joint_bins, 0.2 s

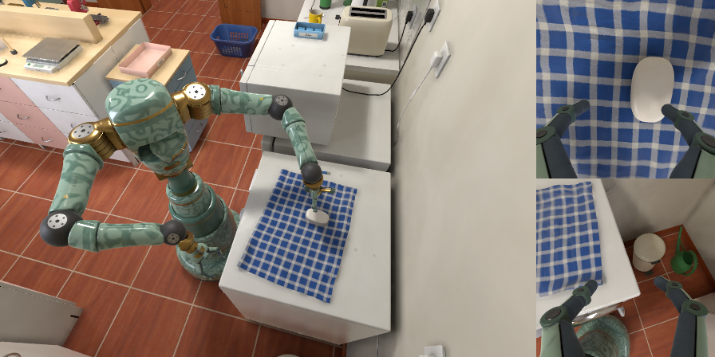R joints 94 31 -108 101 -128 46 -31, 485 -15 988, 56 32 -77, 50 -87 0, 51, tips 0 -31 96, 0 31 97. L joints 77 65 -92 79 -107 64 -31, 440 399 916, 19 16 -97, 64 -77 0, 62, tips 0 37 92, 0 -36 93. Torso joints 436. Camera 770 20 1784, -49 26 -83, 51 86 -3

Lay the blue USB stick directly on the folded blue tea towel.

128 128 128 128 128 128 128 155 128 128 128 128 128 128 125 139 130 123 144 130 110 124 128 120 124 128 134 125 128
